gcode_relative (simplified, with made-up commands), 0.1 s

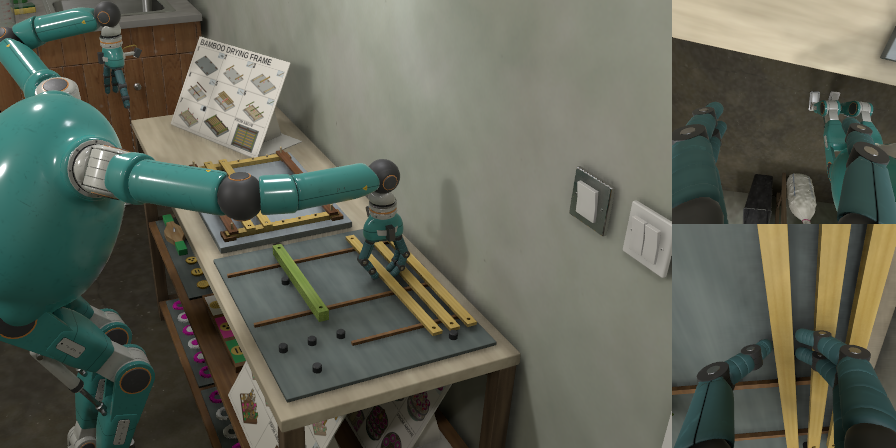R 570 -570 29, 4 0 -100, 99 -15 4, 25, tips 0 -21 145, 12 20 146, -12 20 146. L 291 404 190, 0 0 -100, 0 -100 0, 126, tips 0 75 145, 12 -74 147, -12 -74 147. Base. Camera -269 -1778 958, 45 75 -48, 86 -51 0

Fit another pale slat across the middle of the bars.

T1 G91 G1 X0.0 Y0.0 Z0.0 A0.0 B0.0 C0.0 S23.0
T1 M100 (thumb) 0.0 1.5 0.5
T1 M100 (index) 0.0 -1.4 0.1
T1 M100 (middle) 0.0 -1.9 0.0
